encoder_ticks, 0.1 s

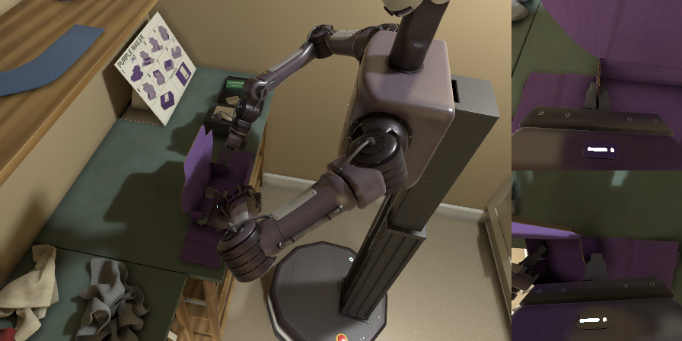R joints 55 46 -86 94 -36 -10 118, 501 -82 846, 26 51 -82, 14 -86 -49, 0. L joints 63 43 -116 104 -5 -60 116, 494 151 824, 69 5 -73, 8 -100 0, 2. Torso joints 804. Base. Camera 185 756 1823, 15 -64 -75, -96 -27 4
2674,2577,1067,3119,1641,1939,3390,0,2768,2541,732,3232,1994,1366,3364,2,804,0,0,2048

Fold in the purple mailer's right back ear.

2697,2500,1031,3152,1634,1751,3440,0,2765,2532,720,3217,2008,1371,3362,0,803,0,0,2048
